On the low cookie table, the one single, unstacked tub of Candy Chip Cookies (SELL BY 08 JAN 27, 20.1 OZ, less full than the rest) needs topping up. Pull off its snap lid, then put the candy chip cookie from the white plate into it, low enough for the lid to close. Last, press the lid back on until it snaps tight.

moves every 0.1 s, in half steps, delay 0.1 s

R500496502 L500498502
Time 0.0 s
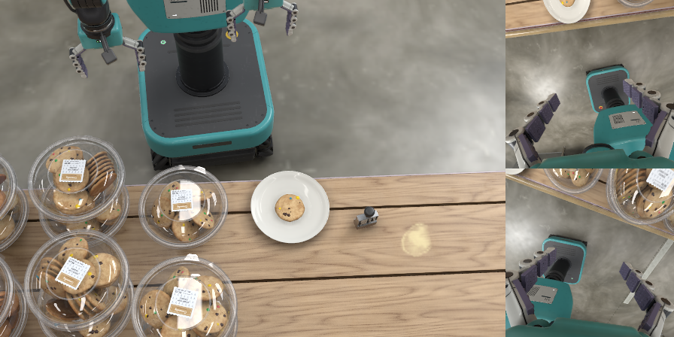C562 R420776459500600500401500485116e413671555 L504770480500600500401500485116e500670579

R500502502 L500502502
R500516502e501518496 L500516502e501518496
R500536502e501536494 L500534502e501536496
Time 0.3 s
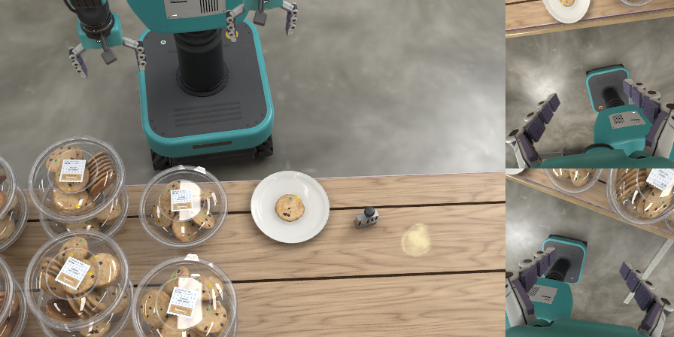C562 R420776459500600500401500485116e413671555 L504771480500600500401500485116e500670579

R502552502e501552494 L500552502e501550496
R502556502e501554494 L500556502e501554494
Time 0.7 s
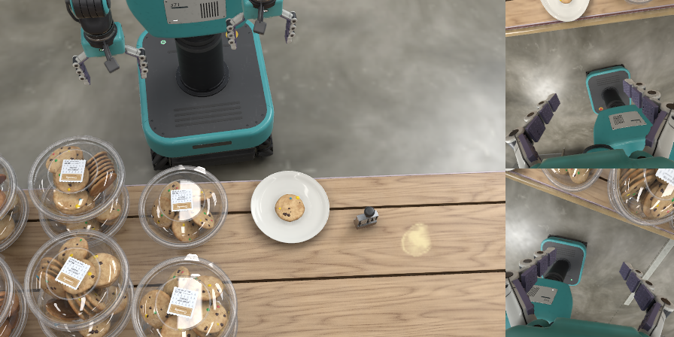C562 R420784459500600500401500485116e413678554 L504779480500600500401500485116e500676578

R500522502e500536502 L500522502e500536502
L500506502
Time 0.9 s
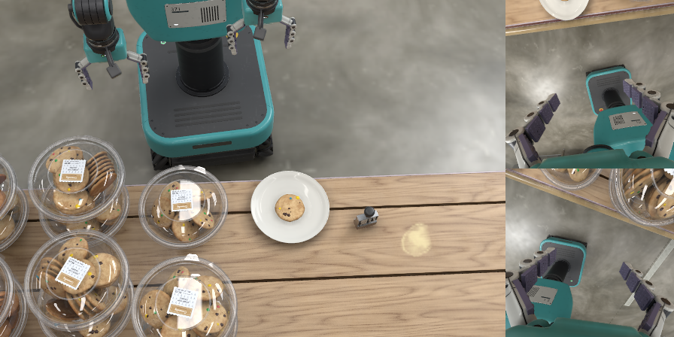C562 R420788459500600500401500485116e413682554 L504783480500600500401500485116e500681578

hold
hold
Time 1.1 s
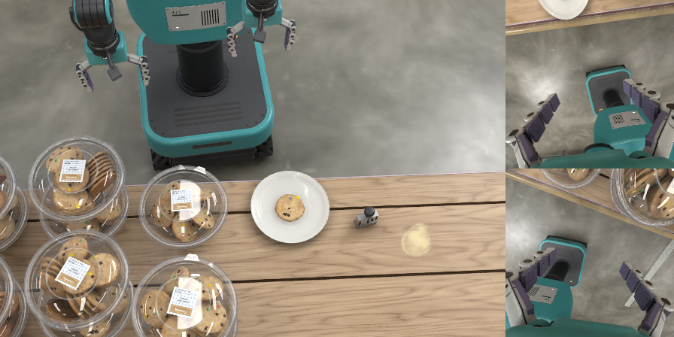C562 R420790459500600500401500485116e413685555 L504784480500600500401500485116e500683579

hold
hold
hold
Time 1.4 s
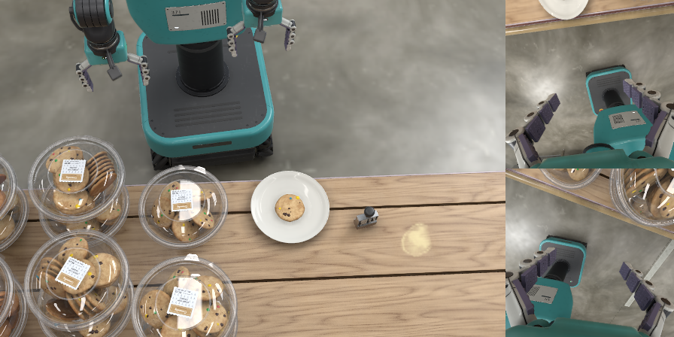C562 R420790459500600500401500485116e413685555 L504784480500600500401500485116e500683579

R508496487498504500460 L492510490498498510460
R518496469496508499460 L483522479497498520460
R534496443494514501460 L474538465496496532460
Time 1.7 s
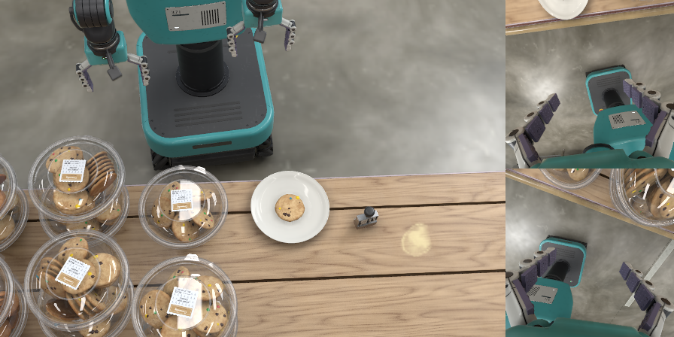C562 R421789458500600500401500487110e413685554 L503785480497600500401497485116e500683577

R544498422494520501460 L467546458497496540500
R552498412492524501460 L465550455496494544460
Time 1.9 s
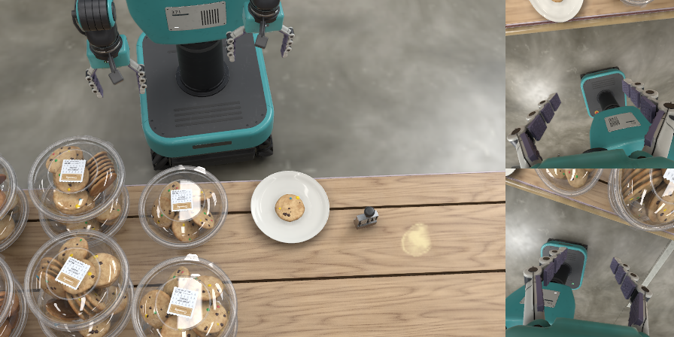C562 R424789453500600498400500491067e414686549 L501789476488599499402488484096e501684571

R555496404492526501460 L464548453494496546460
R555496404490526500460 L463546455494494546460
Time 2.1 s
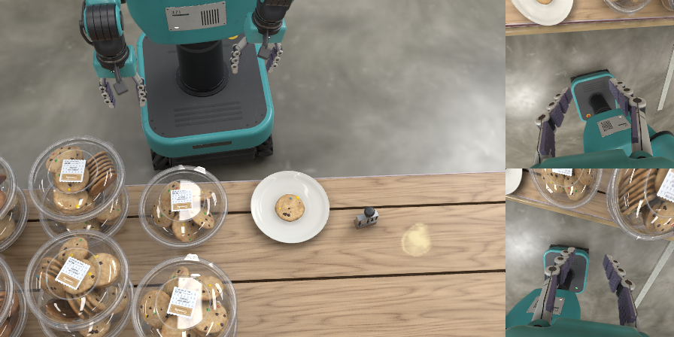C562 R427790447499600497400499496049e415687546 L499792473478598498404478483073e501685568

R556496402490526500475 L465546455494494546460
R556496402490526500500 L465546455496494546467
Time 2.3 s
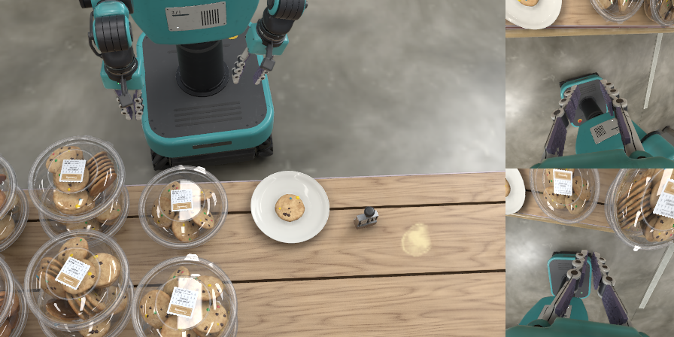C562 R433789436499600494400499506004e418691537 L495798468462592495409462482029e504688557

R558496402490526500500 L465546455494494546500
R558496402489526502500 L465546455494496546500
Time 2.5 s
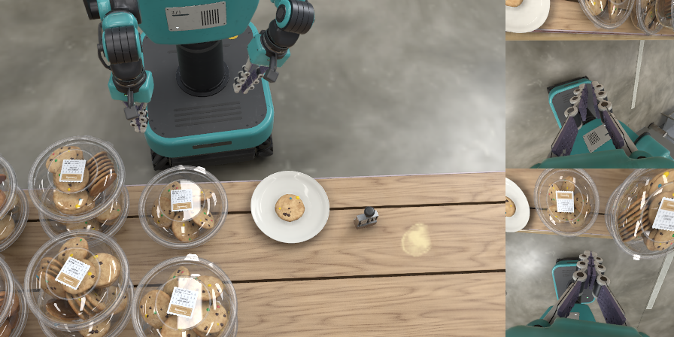C562 R437789430498600492401499512000e419692533 L492801465453588494414453481000e506689553

R555498404489524502500 L467544456494496546500
R549504403490524500500 L467544456496496546500
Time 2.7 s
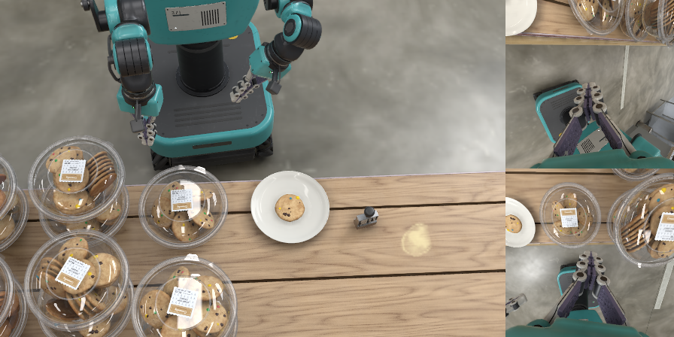C562 R443789419496599489402499522000e423698524 L489806460439578491424438481000e510695541

R543514402490522500500 L467546456496494546500
R531530402490518500500 L465546455496494546500
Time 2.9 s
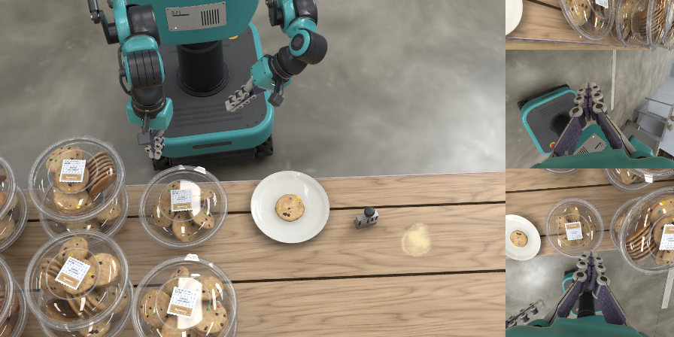C562 R446789413495599488404499527000e424700521 L487809457431572490431431480000e512698537

R518546406490514500500 L465546455496494546500
R503562413490510500500 L467546456496496546500
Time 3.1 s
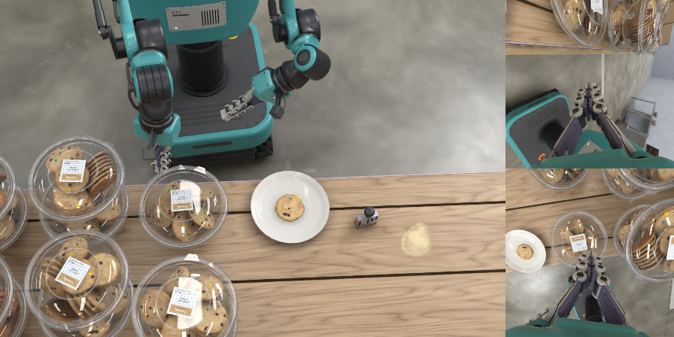C562 R450793402494599485406499534000e428709511 L483815452420559487444419480000e516709525

R492574419491506503500 L465546455494496546500
R485580424491502503500 L465548453494494546500
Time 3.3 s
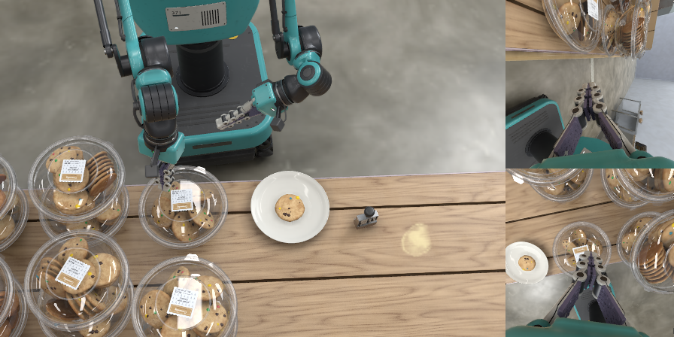C562 R451798394493598483407500537000e429716505 L480819448413547485456412480000e519718517

R480582429 L465552453494494544500
R479580433494500501500 L469570458497496538500
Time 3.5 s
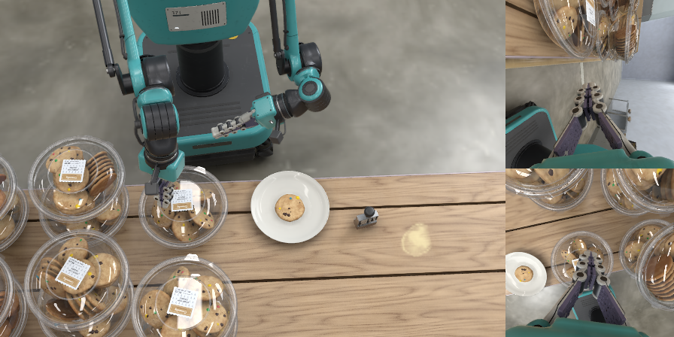C562 R450804389492598481407500537000e429720503 L478822445409537484466408481000e519723514

R478576437494500501500 L474586465497496530500
R485562449 L484586477499498520500
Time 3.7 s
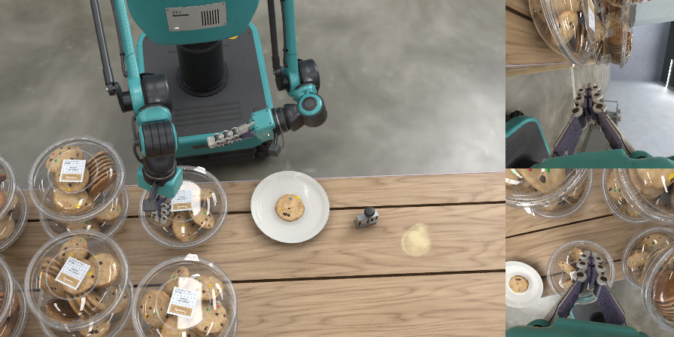C562 R448811383492598480407500537000e429727498 L475827441405526482478404482000e520735507

R488544463496500501500 L492572488
R493522481 L496542497
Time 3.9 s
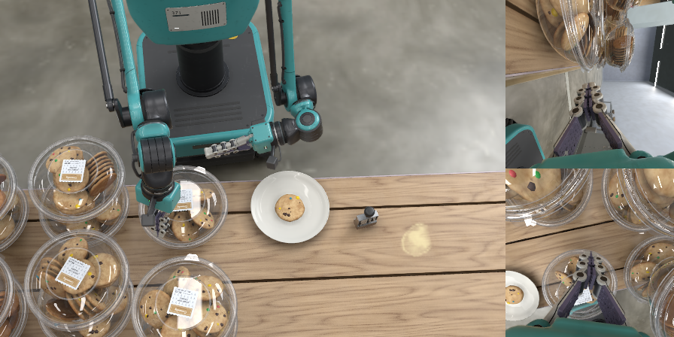C562 R446818378491597478407500537000e429734494 L473836438404518481485403482000e521746503

R495508493 L498518502
hold
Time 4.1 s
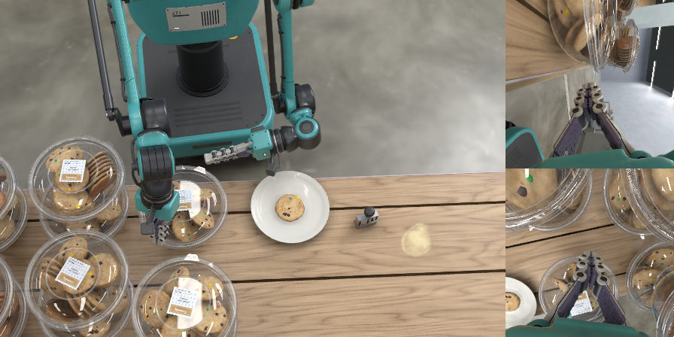C562 R446821375491597478407500537000e429737492 L473841438403517481487402482000e521752502

hold
hold
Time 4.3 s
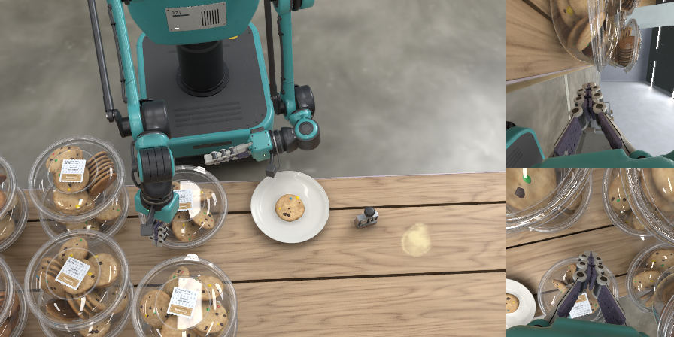C562 R445821375491597477407500537000e429738492 L473841438403517481486403482000e521753501

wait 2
R500494502 L500494502
R499492504
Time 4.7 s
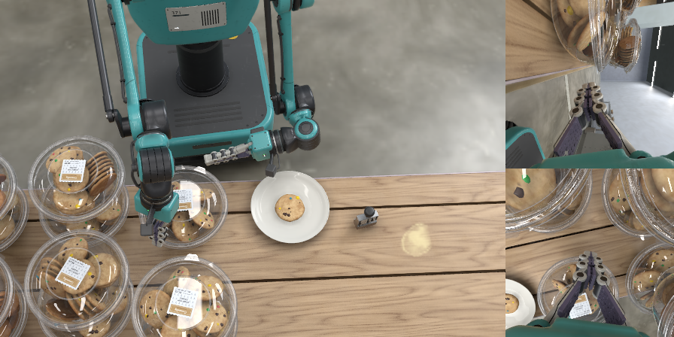C562 R445821375491597477407500537000e429738492 L473841438403517481486403482000e521753501

L500494502
hold
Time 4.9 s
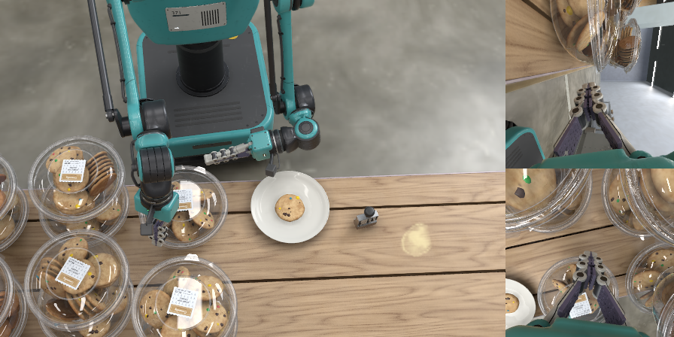C562 R445821375491597477407500537000e429738492 L473841438403517481486403482000e521752501

hold
hold
R497516495 L497506495498496500500
